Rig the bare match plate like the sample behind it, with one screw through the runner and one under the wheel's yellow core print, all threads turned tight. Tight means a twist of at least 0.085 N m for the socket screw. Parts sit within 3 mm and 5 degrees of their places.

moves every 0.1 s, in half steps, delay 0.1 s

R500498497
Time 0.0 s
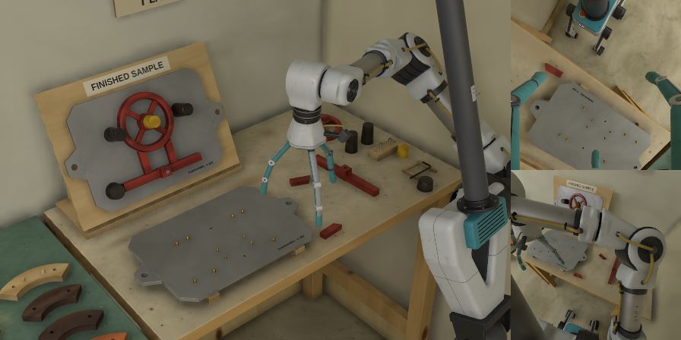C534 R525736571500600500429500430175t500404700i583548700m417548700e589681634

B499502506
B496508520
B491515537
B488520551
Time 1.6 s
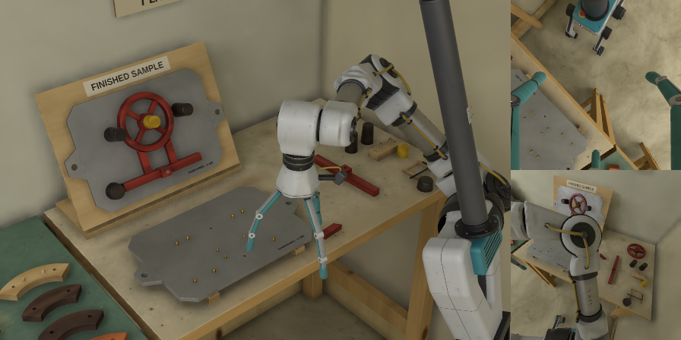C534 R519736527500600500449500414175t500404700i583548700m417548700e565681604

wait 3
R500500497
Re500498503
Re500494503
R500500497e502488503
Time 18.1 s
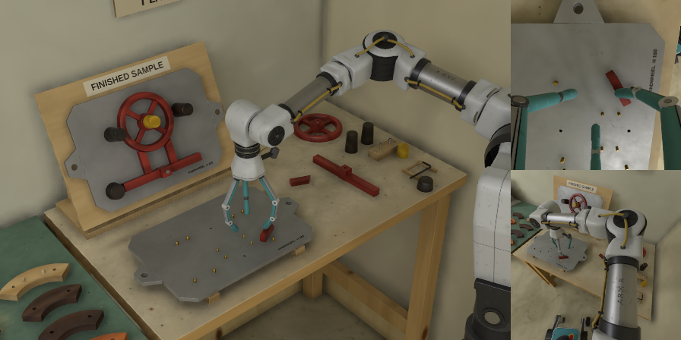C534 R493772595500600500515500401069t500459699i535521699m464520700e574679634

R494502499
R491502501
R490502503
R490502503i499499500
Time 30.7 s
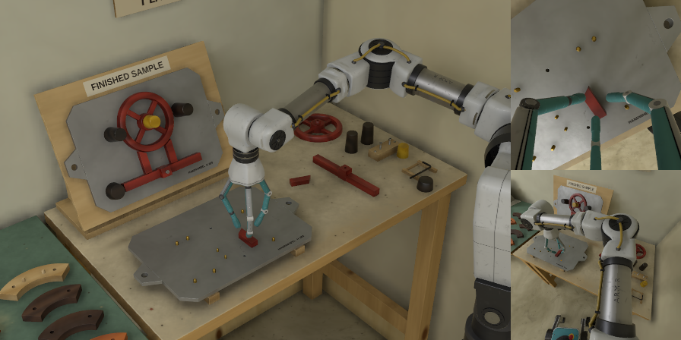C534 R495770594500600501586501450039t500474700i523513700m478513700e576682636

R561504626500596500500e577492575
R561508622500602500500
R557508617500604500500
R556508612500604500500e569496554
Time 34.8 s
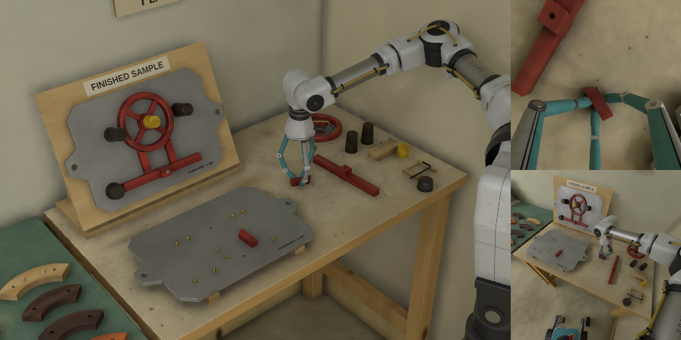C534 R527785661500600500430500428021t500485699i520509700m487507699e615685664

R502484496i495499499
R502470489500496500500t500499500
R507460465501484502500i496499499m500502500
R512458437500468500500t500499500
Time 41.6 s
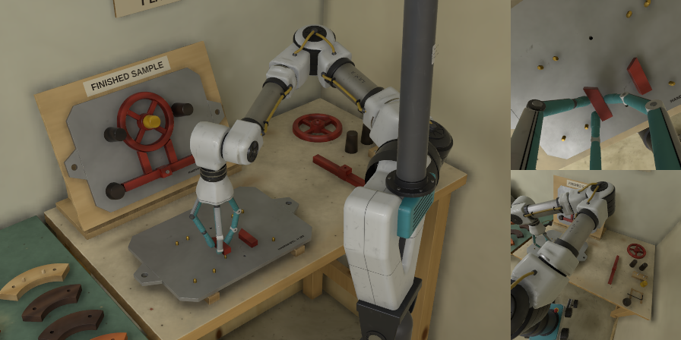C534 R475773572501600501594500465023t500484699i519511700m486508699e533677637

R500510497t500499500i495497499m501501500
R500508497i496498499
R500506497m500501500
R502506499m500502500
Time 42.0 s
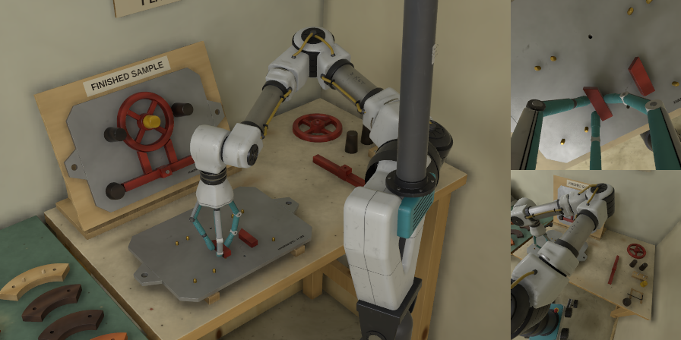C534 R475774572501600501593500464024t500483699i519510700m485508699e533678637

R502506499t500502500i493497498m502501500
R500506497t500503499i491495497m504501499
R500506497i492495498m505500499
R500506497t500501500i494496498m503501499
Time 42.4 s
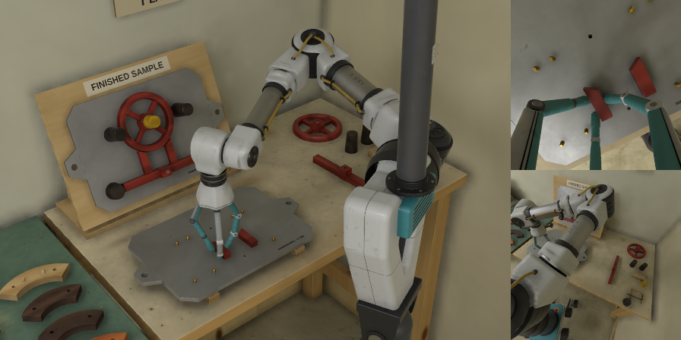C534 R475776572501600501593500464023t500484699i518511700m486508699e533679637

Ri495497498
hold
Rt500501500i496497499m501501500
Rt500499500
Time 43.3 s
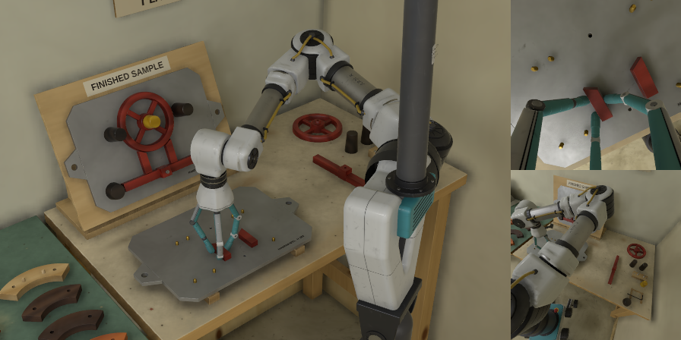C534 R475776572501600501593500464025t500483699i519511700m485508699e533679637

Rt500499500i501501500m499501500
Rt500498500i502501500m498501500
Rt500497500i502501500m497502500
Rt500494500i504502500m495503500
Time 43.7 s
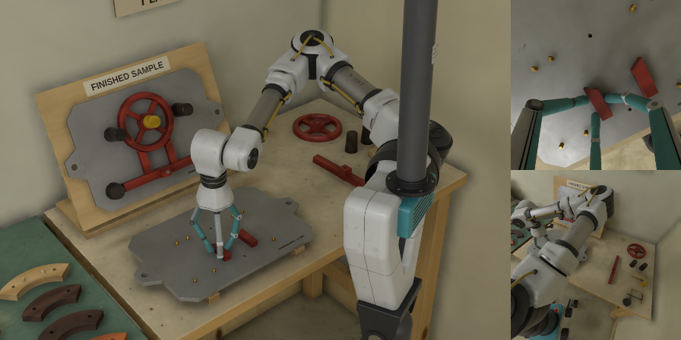C534 R475776572501600501593500464029t500481699i521512700m483509699e533679637

Rt500494500m495503500
Ri501500499m496503500
Rt500498500
hold
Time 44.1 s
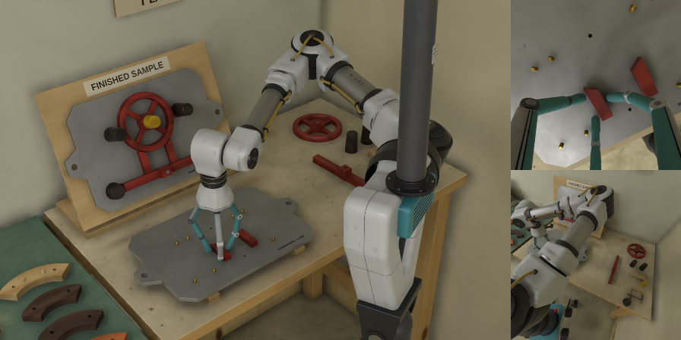C534 R475776572501600501593500464039t500474699i523513699m478513699e533679637

hold
Rt500498500i501501500m498501500
R500486497t500492500i506504500m493504500
R502470499t500491500i508505500m492505500
R509462513500502500500
R519462533500506500500e545478522
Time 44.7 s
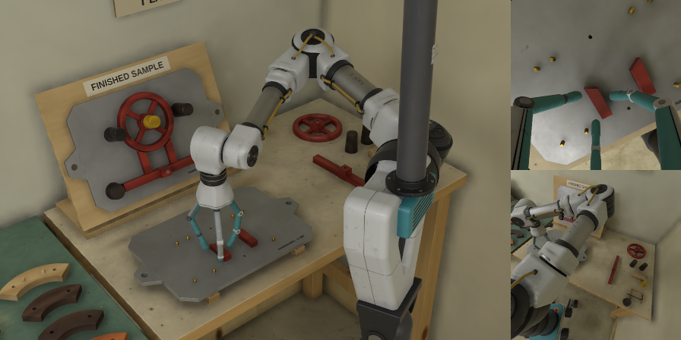C534 R475773573501600501593500464056t500465699i530517699m470517699e534677638

R533470570500514500500e573484536
R546478602500522500500
R558486628500530500500
R564492641503536500500
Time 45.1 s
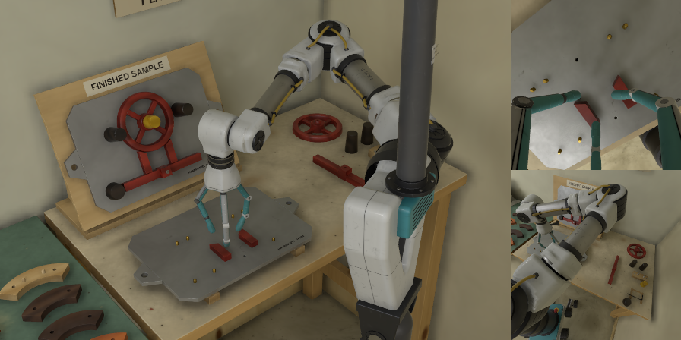C534 R482769590500600501588500453058t500465699i531518699m469518699e548676645

R567498649503542500500e644522549
R569500647502546499500e644520539
R569500647500548500500
R567498649502550499500
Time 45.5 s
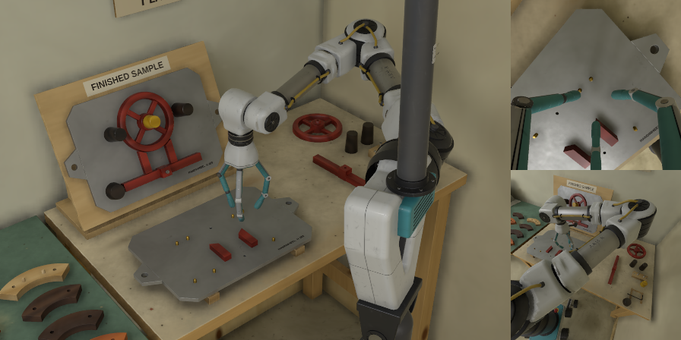C534 R493769614500600501574500432058t500465699i531518699m469518699e571679652

R567500649502552499500
R567498649503554500500e622530506
R567500649503556500500
R569500647503556500500
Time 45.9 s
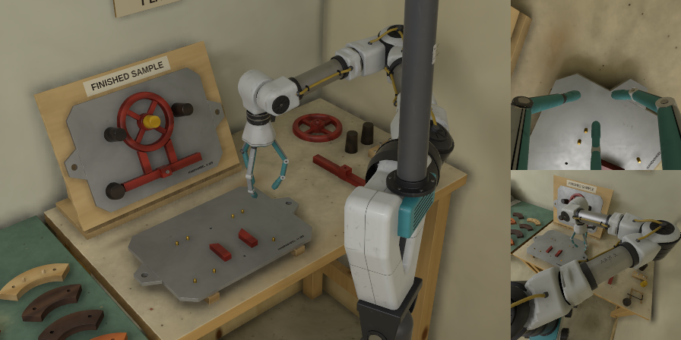C534 R502770635500600501554500416058t500465699i531518699m469518699e591684654

R569500647502558499500
R569500650500558500500e577528491
R570498649500558500500e566520489
R570498649501558502500
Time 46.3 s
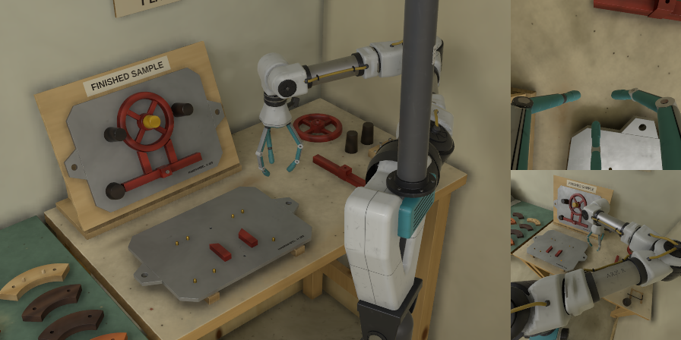C534 R513770659501600500524500403058t500465699i531518699m469518699e604689652

R570500649503556500500
R567500649502554499500
R567498649502554499500
R567498649502552499500
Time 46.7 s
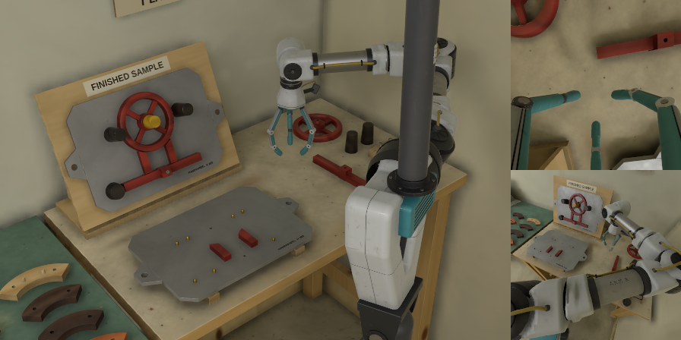C534 R524770684501600500494500400058t500465699i531518699m469518699e610692651

R570498649503550500500
R570498649503548500500e478496504
R569498647503546500500e464488508
R566498647503542500500
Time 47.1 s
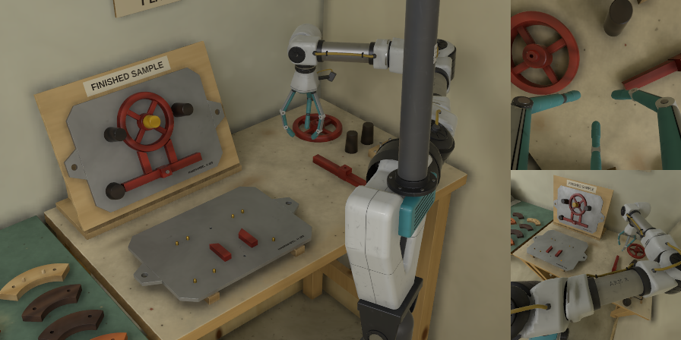C534 R535771708500600499467499406058t500465699i531518699m469518699e608691652

R564496637503536500500
R558496621503530500500
R544496592503522500500
R530496562
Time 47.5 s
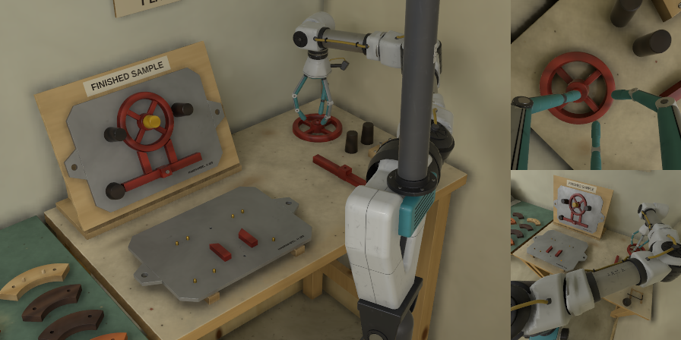C534 R545771730500600499450499414058t500465699i531518699m469518699e599690653

R517496534
hold
R504496502502502499500
hold
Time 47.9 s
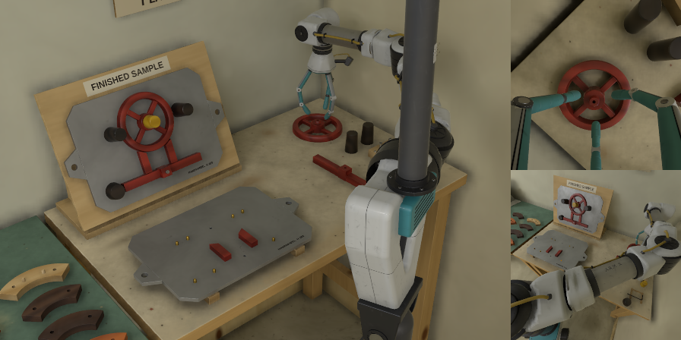C534 R546771734500600500448500414058t500465699i531518699m469518699e595690654

hold
hold
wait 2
R501496492
hold
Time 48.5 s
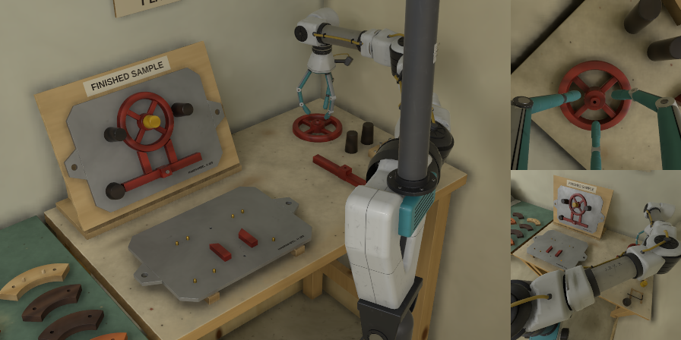C534 R546771734500600500448500415058t500465699i531518699m469518699e595690654

hold
hold
hold
R494512499
R490528503
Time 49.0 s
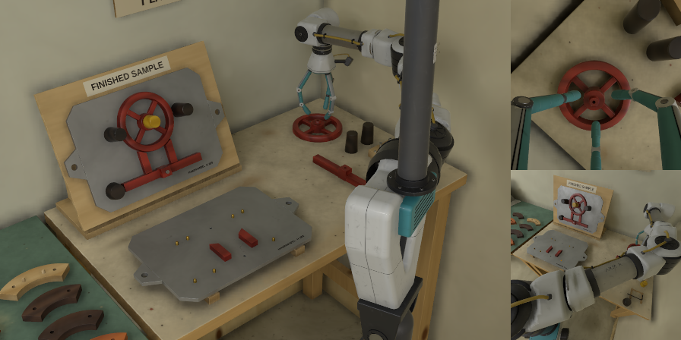C534 R546771734500600500448500415058t500465699i531518699m469518699e595690654

R490546503
R494552499e466516505
R499544496
R501530494
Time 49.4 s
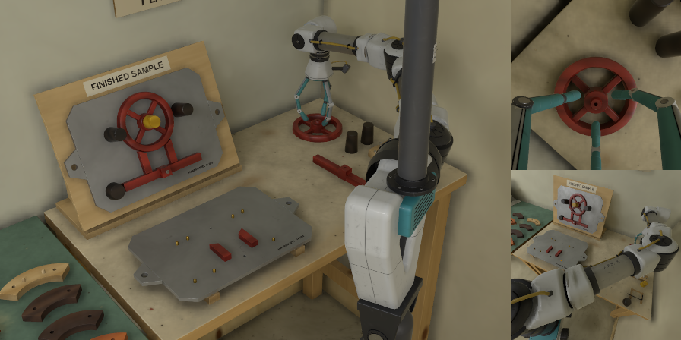C534 R545780734500600500448500415058t500465699i531518699m469518699e592692654

hold
hold
hold
Rt500503500i498499500m502499500
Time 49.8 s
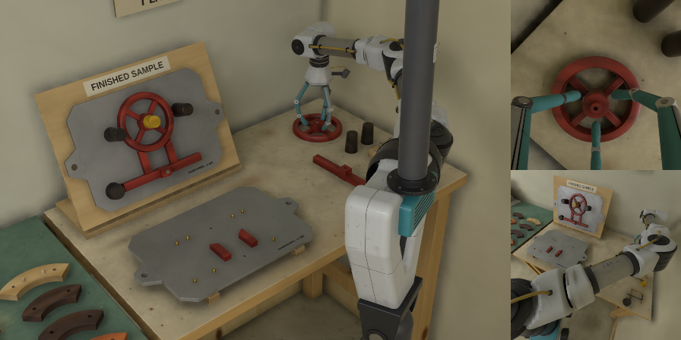C534 R545781734500600500448500415058t500465699i531518699m469518699e591693654

Rt500508500i493496500m507496500
Rt500501500i499499500m501499500
Rt500506499i492495499m508495499
Rt500502500i499499500m501499500
Rt500505500i496498500m504498500
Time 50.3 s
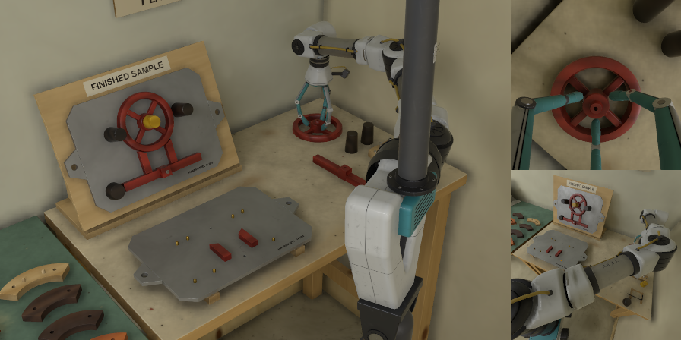C534 R545782734500600500448500415043t500472699i524514699m476514699e591693654

Rt500501500
Rt500508498i489494497m511494497
Rt500515495i480489493m520488493
Rt500519494i477487492m524486492
hold
Rt500516495
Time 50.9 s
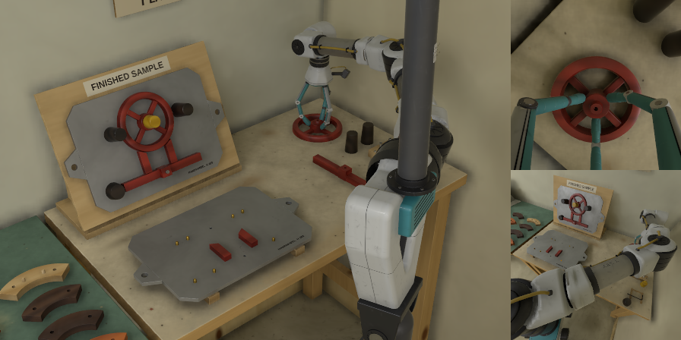C534 R545782734500600500448500415039t500475698i523513698m478513699e591693654

Ri477487492
hold
hold
R501476494
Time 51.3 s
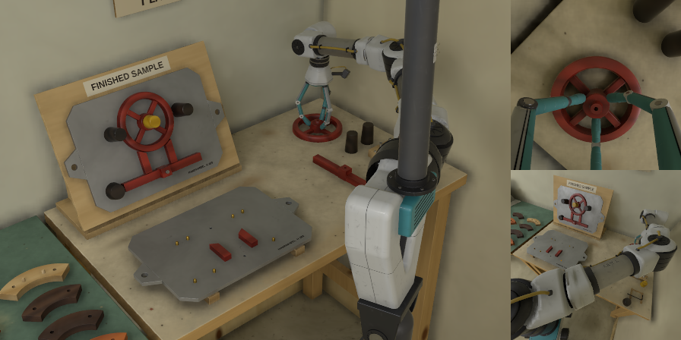C534 R545782734500600500448500415038t500475698i522513698m478513699e591693654

R501452494
R497414490500496500500
R494382482500492500500
R484358464500488500500e513456493
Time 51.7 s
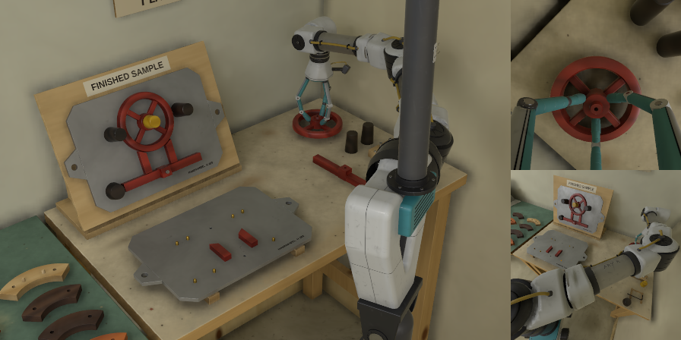C534 R544774734500600500449500414038t500475698i522513698m477513699e593690654

R476352446500486500500
R459370416500484500500t500516496i478486493
R445396392500484500500
R431434370500482500500
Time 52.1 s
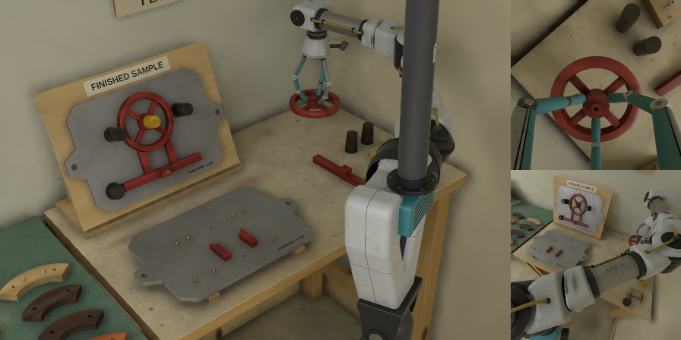C534 R539752726500600500455500411038t500475698i522513699m477513699e600684653

R424464357499480498500e525494494
R420482351497480500500
R420492348497478500500
R419496346498478501500
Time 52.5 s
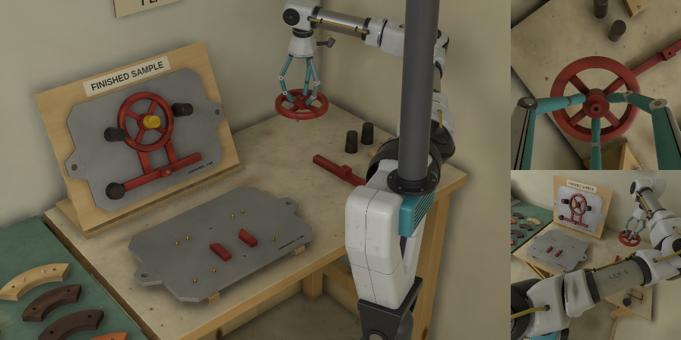C534 R526747701500600501466501406038t500475698i522513699m477513699e604684652

R419496346498478501500i479485492m523487492e488492501
R419498346498478501500e477486502
R416496346498476501500e462476502
R419498346498476501500
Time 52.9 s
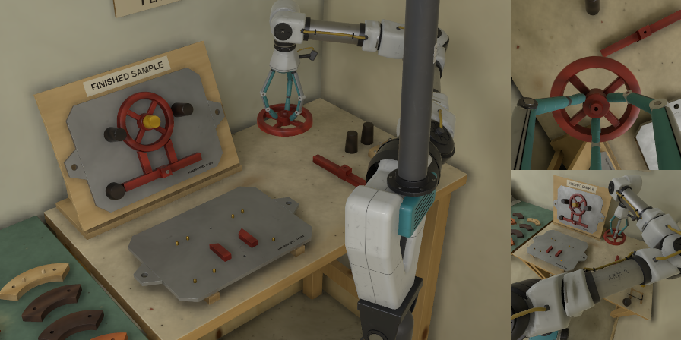C534 R514747680500600501477501403038t500475698i522513699m478513699e601681652

R419496346498476501500
R419498346498476501500
R417498347500478500500e424466498
R417498347499478498500
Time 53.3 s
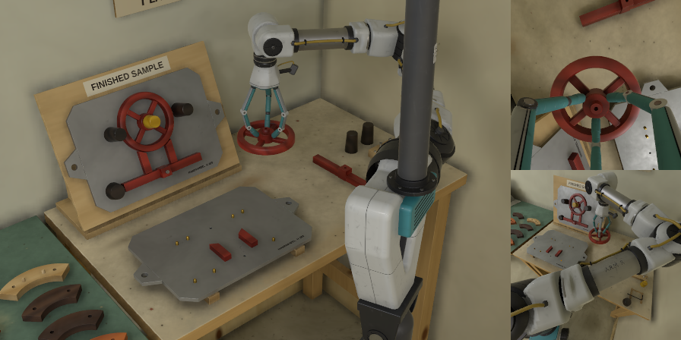C534 R499747653500600501492501400038t500475698i523513699m478513699e591677652

R417496347500478500500
R419496346498478501500e403464486
R420498348498480501500e397466480
R420502348498480501500e390468473
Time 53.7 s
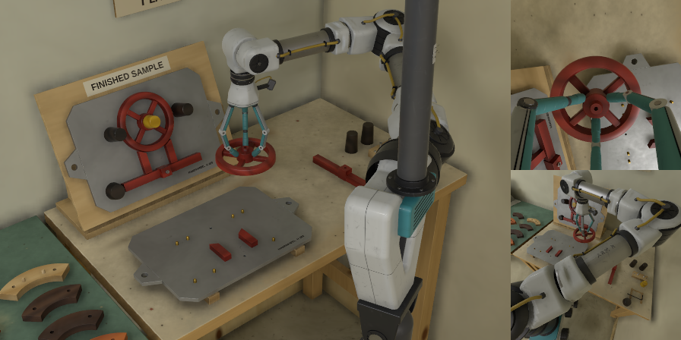C534 R487747632500600501502501400038t500475698i523513699m478513699e574670650

R421510350497480500500e386474468
R426534359498482501500
R432560374498484501500
R450586403498486501500
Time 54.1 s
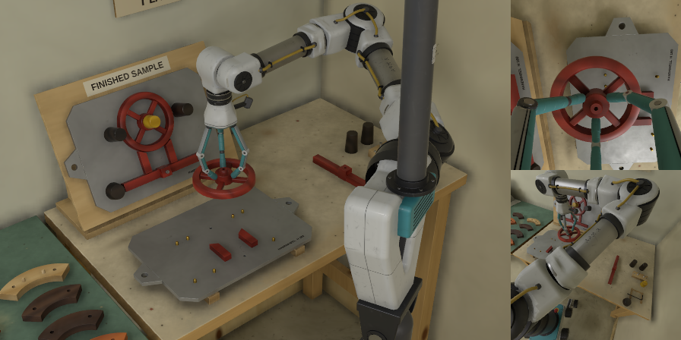C534 R474750609500600501513501401038t500475698i523513699m478513699e555667645

R467598433498488501500e433538486
R483586463e463538497
R493564480
R499536491
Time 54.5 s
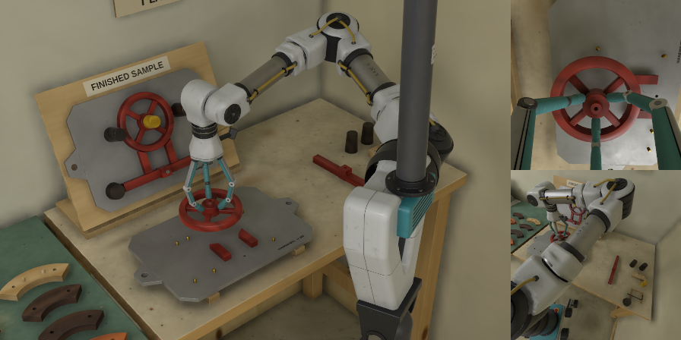C534 R468765599500600500519500402038t500475698i523513699m478513699e546673643

R501516494500498500500
hold
hold
hold
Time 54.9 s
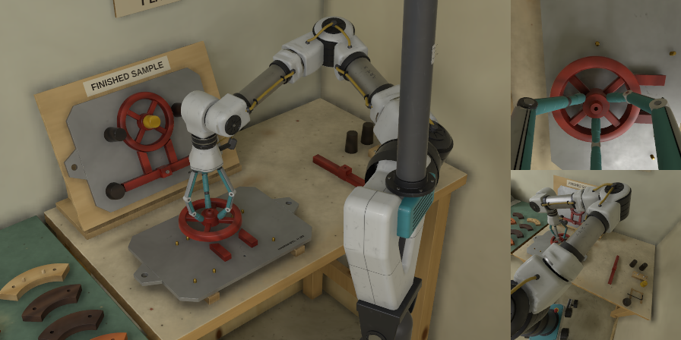C534 R468768598501600500520500402038t500475698i523513699m478513699e545674643

hold
hold
R500496500
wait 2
Rt500516496i477486492m522486492
hold
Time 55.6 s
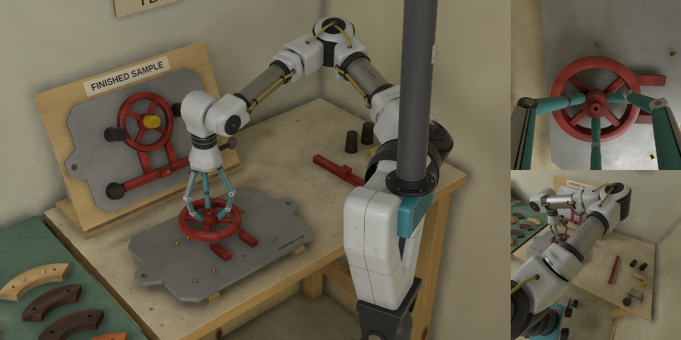C534 R468768599501600500520500402038t500475698i522513699m478513699e545674643

hold
R500498497
R499500496500498500500
R498502494498496501500
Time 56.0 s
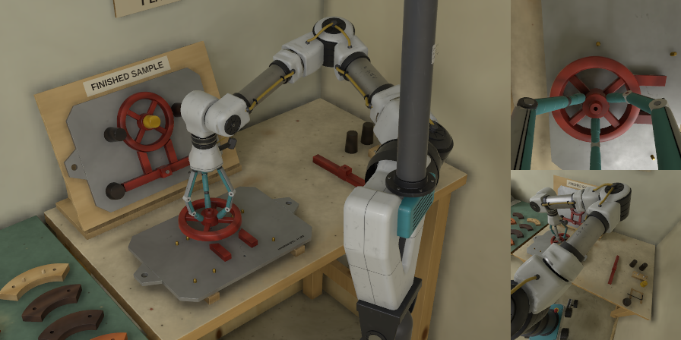C534 R468768599500600500520500402038t500474698i522513699m477512699e545674643

R497504492
R498506494498496501500
R501508494
R501510494i479486492m523488492
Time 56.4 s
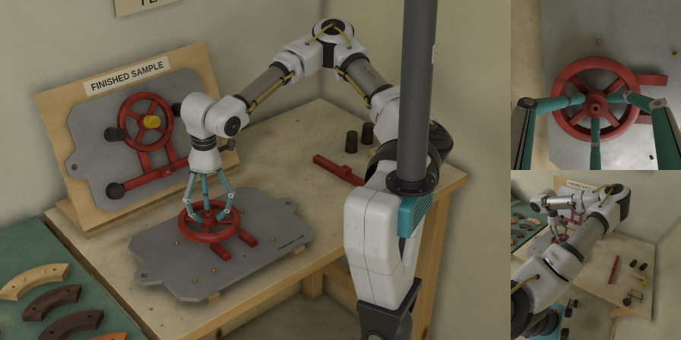C534 R468769598500600499522499402038t500474698i522513699m477512699e545675643

R502512496
R500512497
R500512497
R500512497
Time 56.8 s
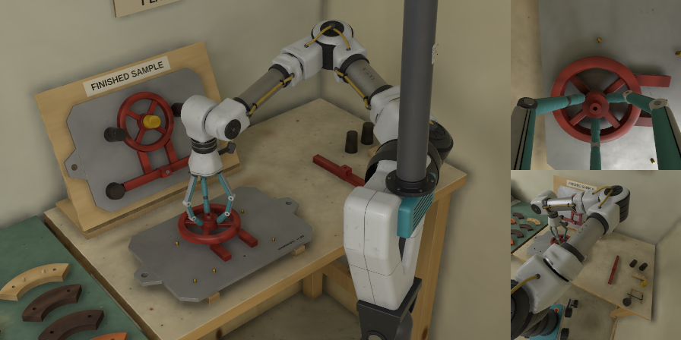C534 R468771598500600499522499402038t500474699i522512698m477512699e545676643

R500516497
R500496497
hold
hold
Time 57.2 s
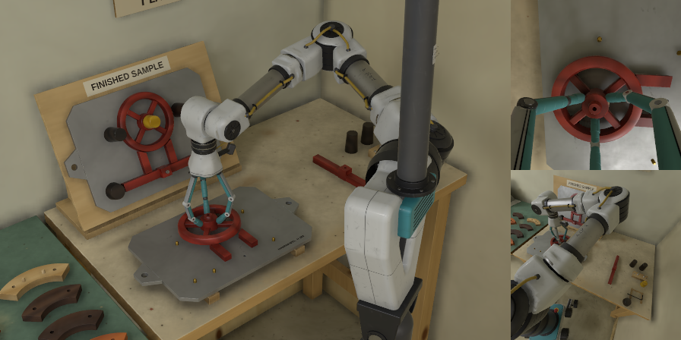C534 R468771598500600498522498402038t500473699i522511698m477512698e545676643

hold
hold
hold
R502486496
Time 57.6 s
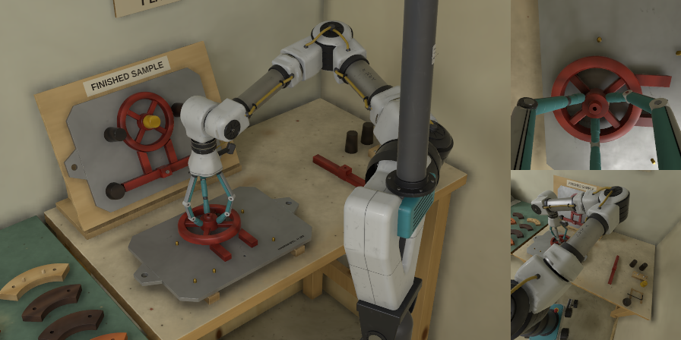C534 R468771598500600498522498402038t500474699i522512698m478512698e545676643

R502476496
R502474496
hold
hold
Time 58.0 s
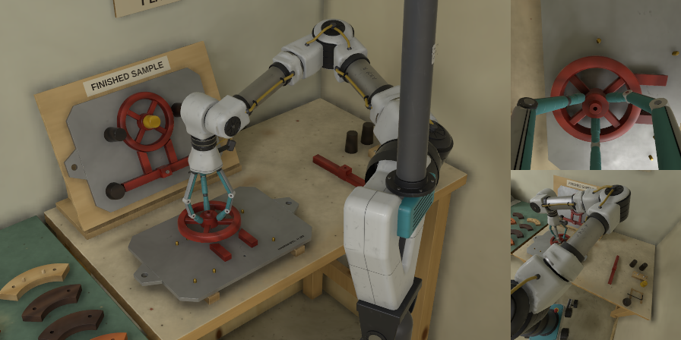C534 R468768598500600499522499402038t500474699i522512698m478512698e545675643

hold
hold
R500500497504500502500
R502504496506498505500
R504508495507498507500
